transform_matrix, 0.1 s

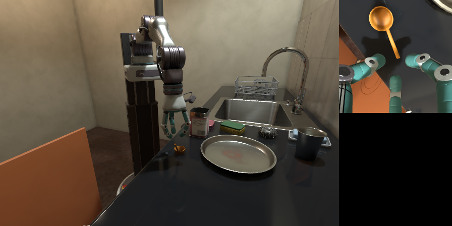R 574 -12 98, 7 0 -100, 99 -14 7, 28, tips 0 -21 123, 18 10 123, -17 10 123. Camera 1025 -186 328, -89 31 -32, 34 94 -3
matrix: 0.145 0.987 0.072 0.574 0.989 -0.145 -0.003 -0.012 0.008 0.072 -0.997 0.098; gripper: 0.028; thumb: 0.000 -0.021 0.123; index: 0.018 0.010 0.123; middle: -0.017 0.010 0.123

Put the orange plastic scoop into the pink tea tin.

matrix: 0.143 0.987 0.072 0.574 0.990 -0.143 -0.005 -0.012 0.005 0.072 -0.997 0.098; index: 0.018 0.010 0.124; middle: -0.018 0.010 0.124
